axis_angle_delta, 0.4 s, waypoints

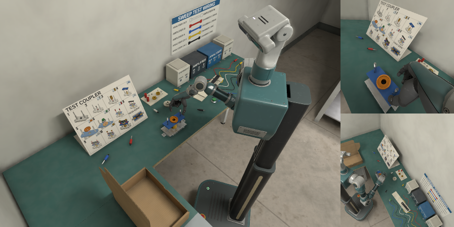R 410 -197 111, 2 36 -93, 100 -8 -1, 40, tips 15 9 124, 15 85 125, 6 44 74, -10 40 66, -22 39 60. Base. Camera 167 746 1113, 20 -66 -72, -96 -29 0

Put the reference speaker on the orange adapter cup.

position: -8.2 -11.6 -1.6; rotation: 0.21 -0.06 -0.98 24.7; gripper: 4.0; thumb: 0.0 0.0 0.0; index: 0.0 0.0 0.0; middle: 0.0 0.0 -0.1; ring: 0.0 0.0 0.0; little: 0.0 0.0 0.0
base: 0.0 0.0 0.0
